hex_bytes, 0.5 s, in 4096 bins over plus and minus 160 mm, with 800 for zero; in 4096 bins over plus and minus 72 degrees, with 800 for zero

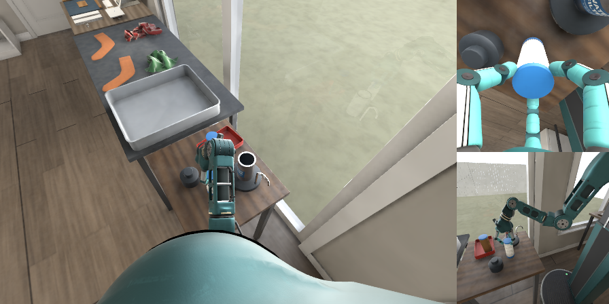R -65 734 413, 0 100 0, 60 0 -80, 49, tips 0 -32 152, 28 16 152, -29 17 152. Base. Head -14 55. Camera 875, 0 82 57, 100 0 0

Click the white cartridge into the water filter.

8C983154D7FF7FF87AC6F8008477D07AA7C77AB8577D47AC800800800800800
